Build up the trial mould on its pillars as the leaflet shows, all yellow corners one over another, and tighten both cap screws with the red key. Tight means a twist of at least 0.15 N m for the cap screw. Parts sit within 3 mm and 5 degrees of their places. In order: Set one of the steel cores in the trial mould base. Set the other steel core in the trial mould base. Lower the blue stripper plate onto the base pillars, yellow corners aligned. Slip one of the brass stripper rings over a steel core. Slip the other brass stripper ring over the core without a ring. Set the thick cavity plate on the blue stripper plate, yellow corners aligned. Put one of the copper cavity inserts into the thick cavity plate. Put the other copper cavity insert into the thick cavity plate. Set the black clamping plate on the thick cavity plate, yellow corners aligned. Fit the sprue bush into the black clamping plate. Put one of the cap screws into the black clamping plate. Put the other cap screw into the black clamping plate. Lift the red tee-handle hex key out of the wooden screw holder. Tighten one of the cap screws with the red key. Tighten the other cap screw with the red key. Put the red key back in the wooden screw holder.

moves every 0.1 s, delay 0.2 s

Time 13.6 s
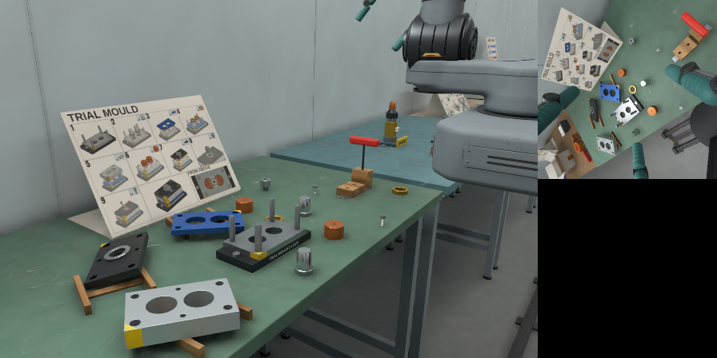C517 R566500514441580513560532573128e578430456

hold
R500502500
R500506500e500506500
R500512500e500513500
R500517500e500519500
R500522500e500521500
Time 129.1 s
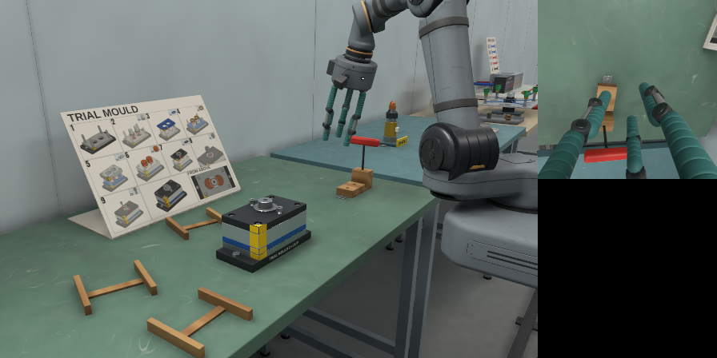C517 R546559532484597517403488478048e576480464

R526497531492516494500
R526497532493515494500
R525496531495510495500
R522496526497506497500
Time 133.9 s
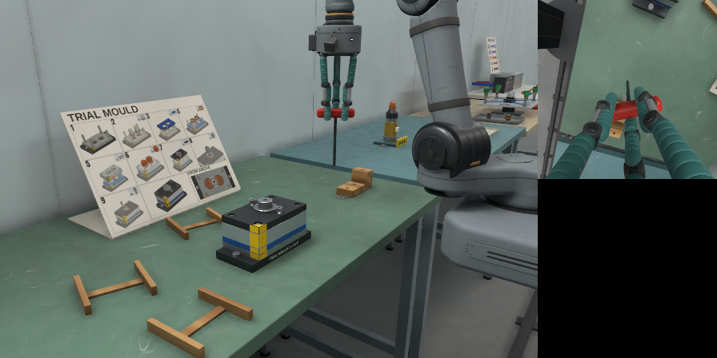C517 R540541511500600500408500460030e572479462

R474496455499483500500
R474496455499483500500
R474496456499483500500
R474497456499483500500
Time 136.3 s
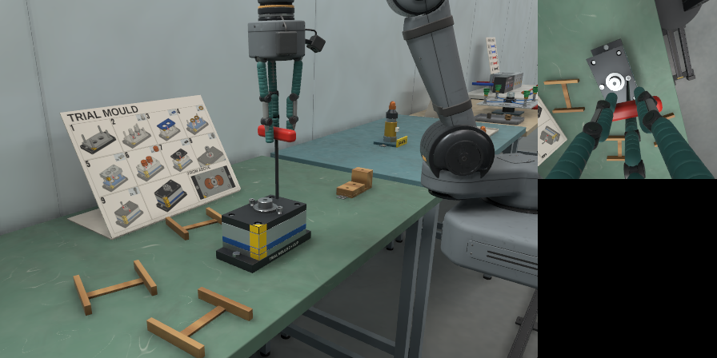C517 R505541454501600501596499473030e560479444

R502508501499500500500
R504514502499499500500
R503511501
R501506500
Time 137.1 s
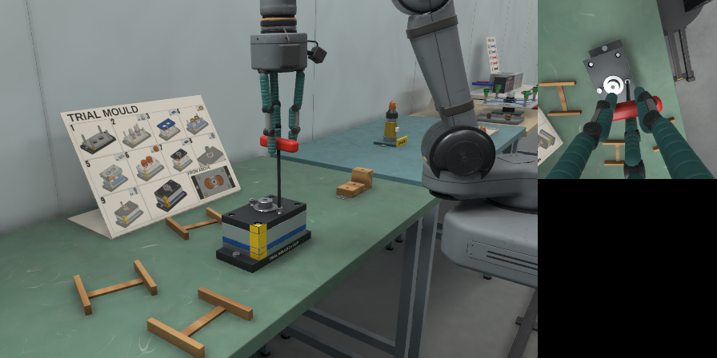C517 R506547454501600501596499473030e562479444

R501500497500552500500
R501500497500554500500
R500500498500555500500
R500500498500554500500e497503491
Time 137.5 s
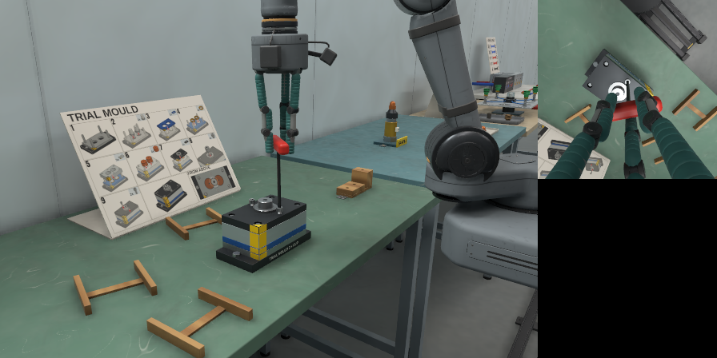C517 R506547453501600500561499420030e562479442

R499500498500554500500
R499500497500554500500
R499500498500554500500
R499500499500555500500
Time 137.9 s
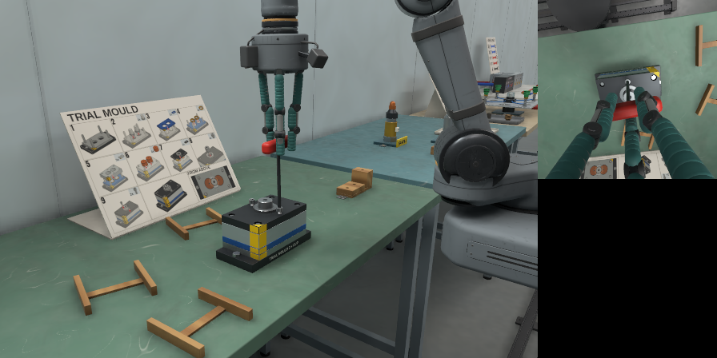C517 R506547453501600499482499402030e562480439

R498500499500554500500
R498500499500554500500
R498500499500554500500
R499500500500554500500
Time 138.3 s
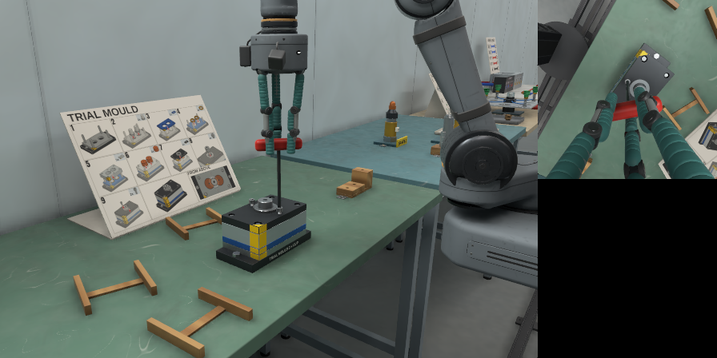C517 R505547452500600499416499446030e561481437

R499500500500554500500
R499500500500555500500e496506495
R499500501500555499500
R499500501500554499500
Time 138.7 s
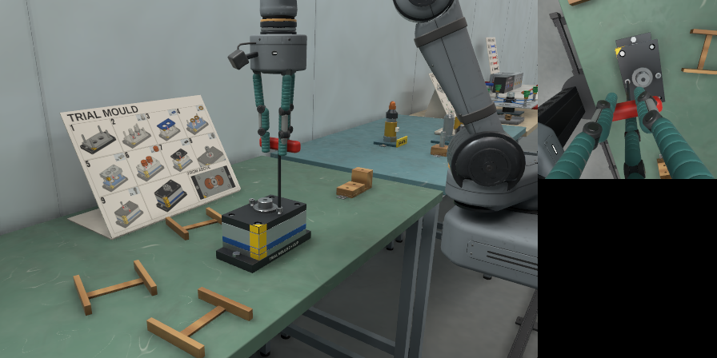C517 R504547453499600500403499526029e561482435

R500500501500554500500
R500500501500554500500
R501500501500554499500
R501500501500554499500
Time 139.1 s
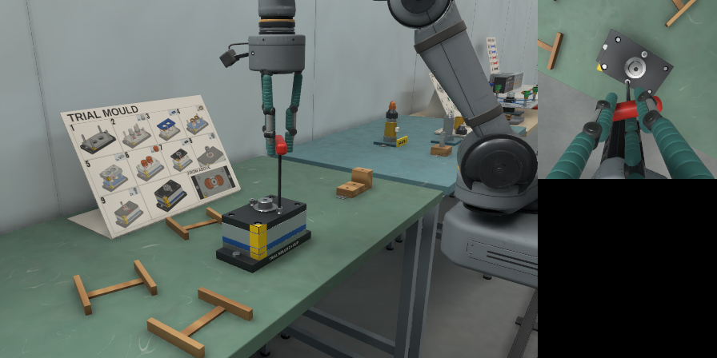C517 R504547453499600500454499589029e559485434

R501500501500554500500
R502498500500551500500e496508499
R500490498500532499500
R499483496500507499500
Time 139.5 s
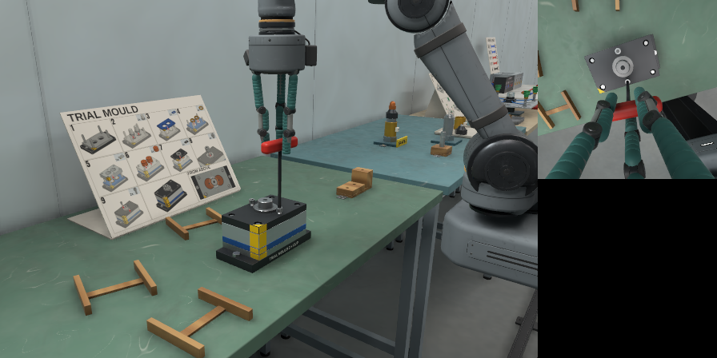C517 R504547454500600501533499594029e558486433

R498487498500479500500
R498495499499457500500
R499499499499447500500
R499500499499446500500
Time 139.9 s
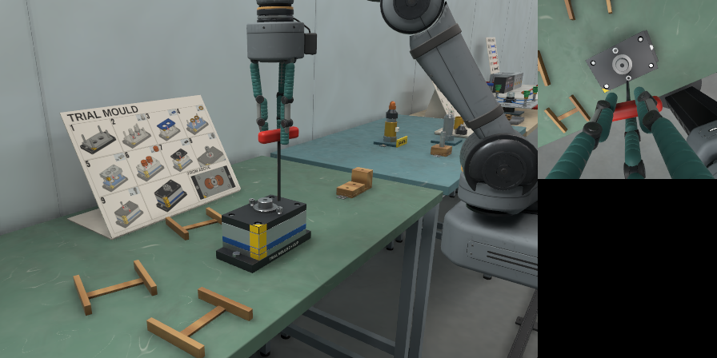C517 R504542453501600501529499596029e556487434

R500500498499447501500
R500500498499447501500
R500499498499447500500
R501499499500447500500
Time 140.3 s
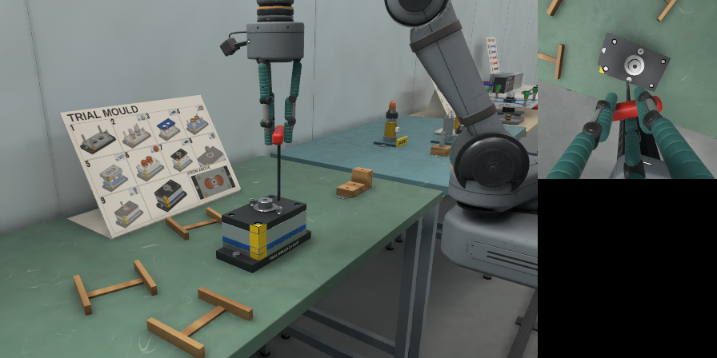C517 R503542452500600501459499591029e558484435

R501500499499446500500
R502500498499446500500e502498502
R502500499499447500500
R502500499499447500500
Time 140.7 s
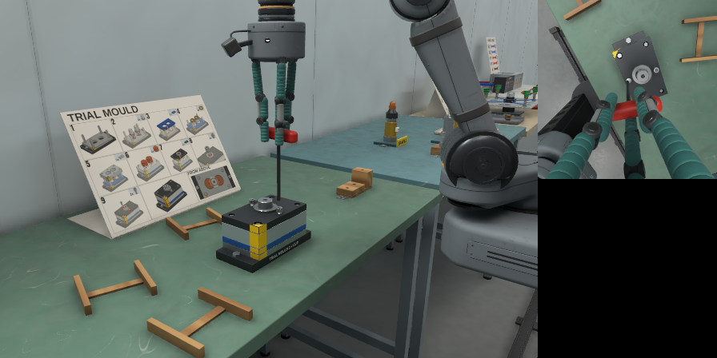C517 R504542451500600500405500532029e559482437

R502499500500446500500
R502499501499447500500
R502500500499447500500
R502500501499446500500
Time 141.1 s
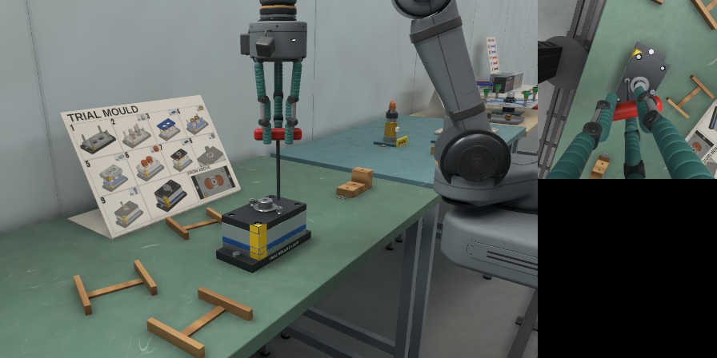C517 R504542451500600500417500444029e561481438

R502500502499446500500
R501500502499447500500e499499505
R501500502500447499500
R500500501500446500500
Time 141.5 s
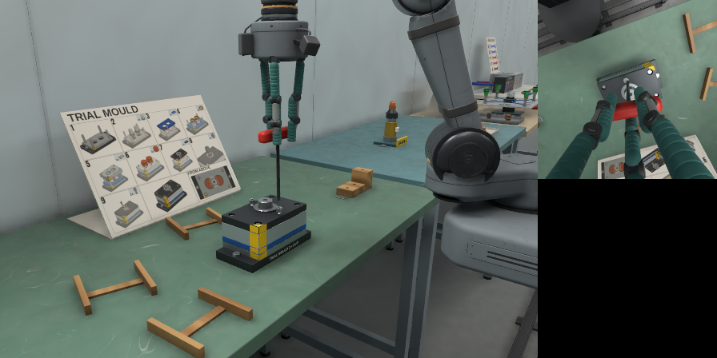C517 R505542452500600499483499401029e562479441

R500500502500446500500
R500500503499447500500
R500499502499447500500
R499499501499446500500
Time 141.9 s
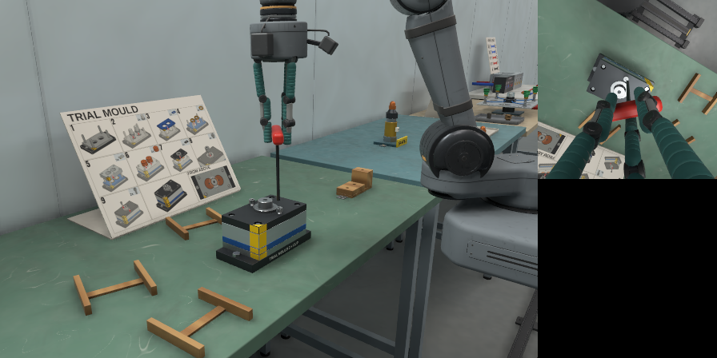C517 R505542452501600500561499420029e562479444

R499500501499446500500
R498500501499450500500e498500504
R499500501500469500500
hold
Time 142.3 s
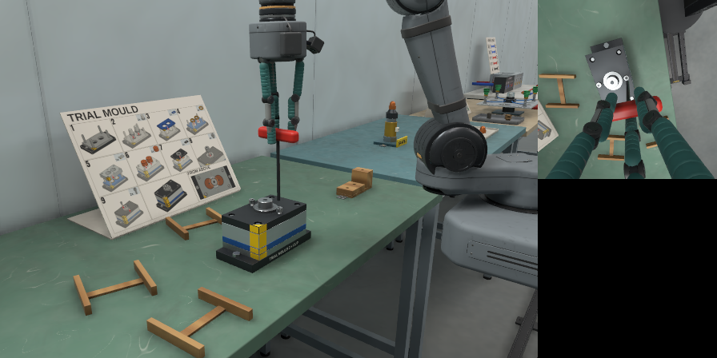C517 R505542453502600500599498489029e562479448

hold
R500499500500500500500
hold
R500500500
R500501500
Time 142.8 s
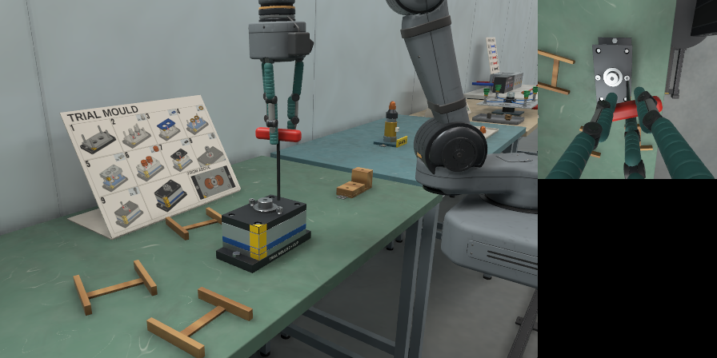C517 R505542453501600501600499507029e561479448

R501507501500499500500
R501512503500498500500
R501510503
R501506501
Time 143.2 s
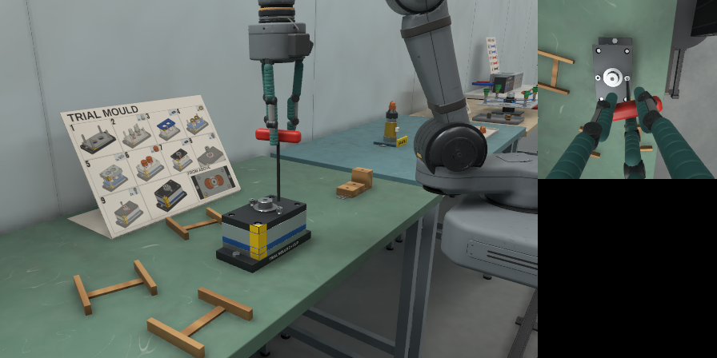C517 R505543453502600501600498508029e562479448

R500504500
R500503500500503500500
R501502500500522500500
R501501499500542500500
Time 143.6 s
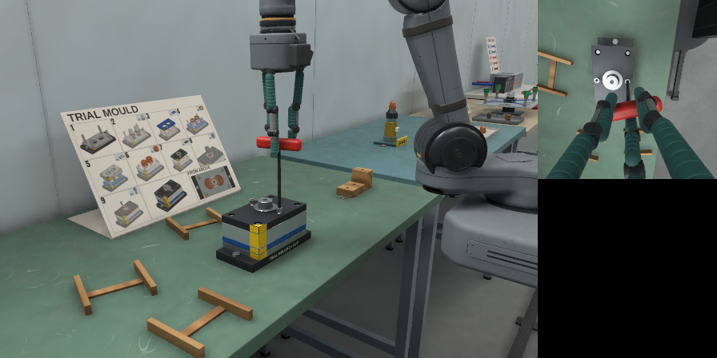C517 R505547454501600501600499509029e562478448

R501500498500551500500
R501500498501553500500
R501500498500553500500
R501500498500553500500
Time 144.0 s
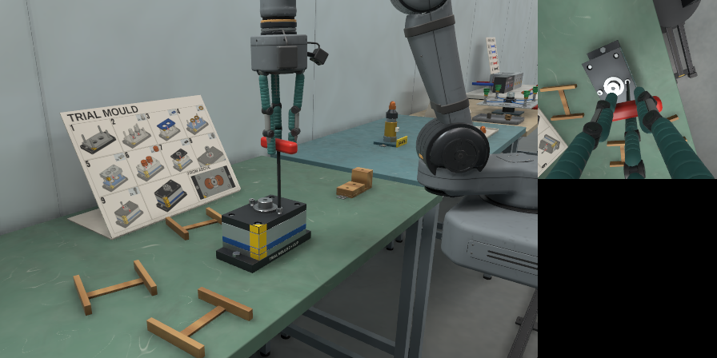C517 R506547454502600500591499458029e563478447

R500500498500553500500
R500500498500553500500e499502490
R499500498500553500500
R499500497501553500500
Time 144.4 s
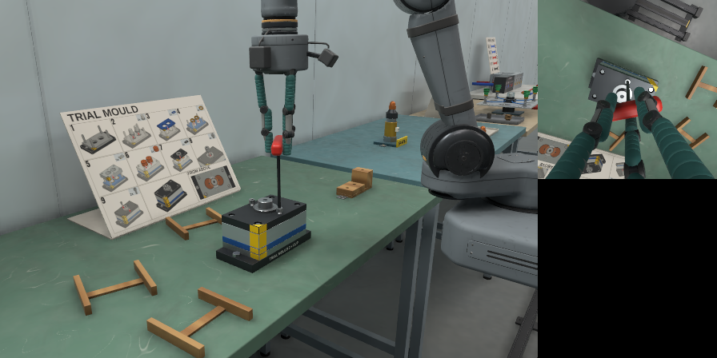C517 R506547453501600499532499405029e563479444

R499500498501552500500
R499500499500553500500
R498500499500553500500
R498500499500553500500
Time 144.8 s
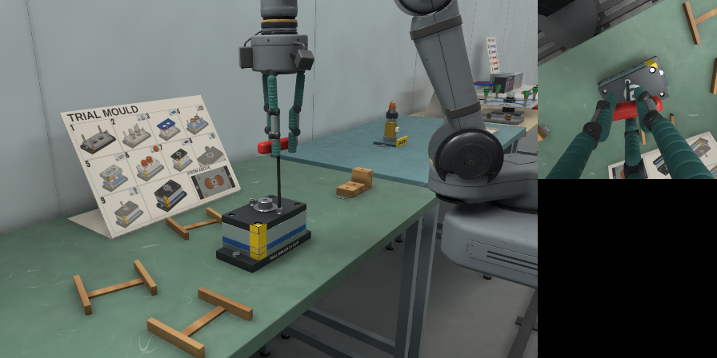C517 R505547452501600499463500407029e562479440

R498500499501553500500
R499500500501553500500
R499500501500552500500
R499500501500553500500
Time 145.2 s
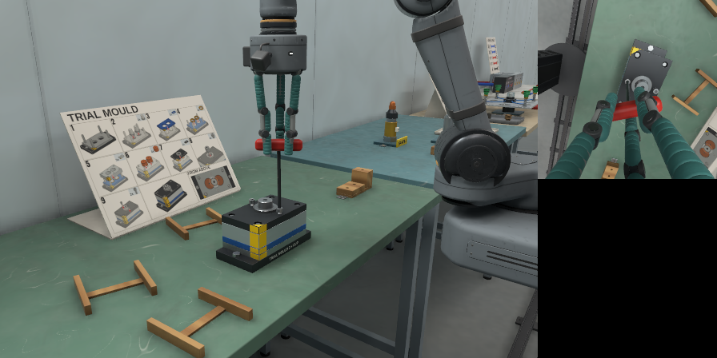C517 R504547452500600500404500472029e561480438

R499500501500553500500
R499500501501553500500e496506494
R499500501501553499500
R500500501501553500500
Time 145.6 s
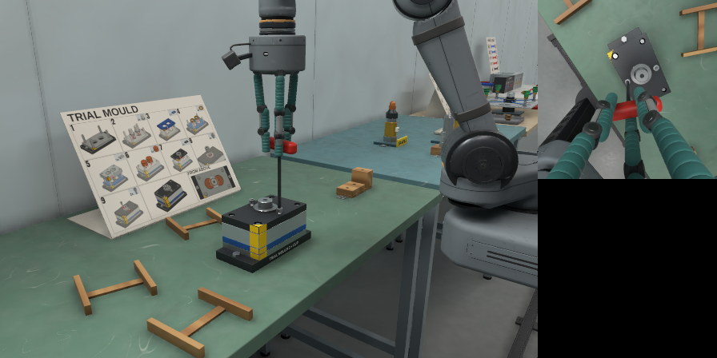C517 R504547453499600500413499550029e561481436

R501500501500553500500
R501500502500553500500
R501500501500553499500
R501498500500549499500
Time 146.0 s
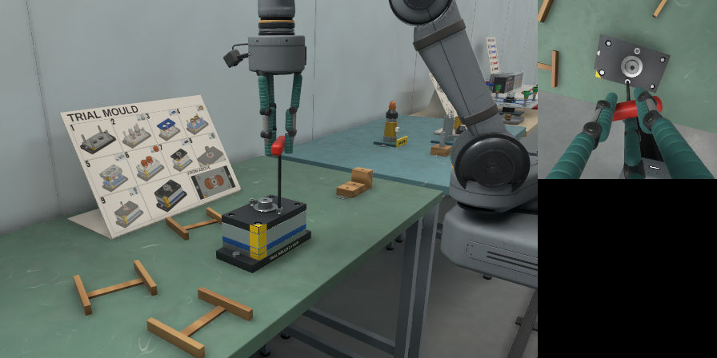C517 R504547453500600501466499594029e559484435

R500490498500531500500
R499482496500507500500
R499486498499479500500
R499496499499457500500
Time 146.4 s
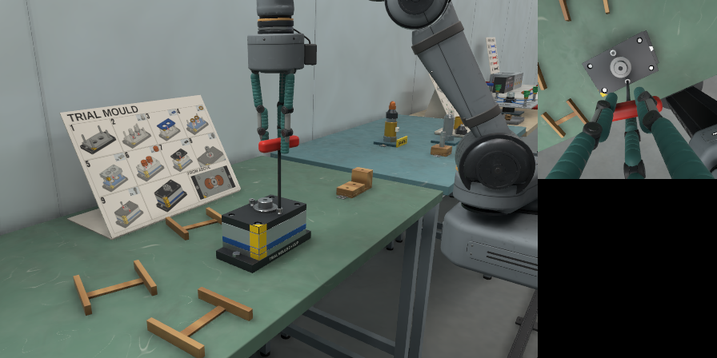C517 R504546453501600501541499591029e558485434

R499500499499448500500
R499500498499447500500
R500500498499447500500
R500500499499447501500e503497500
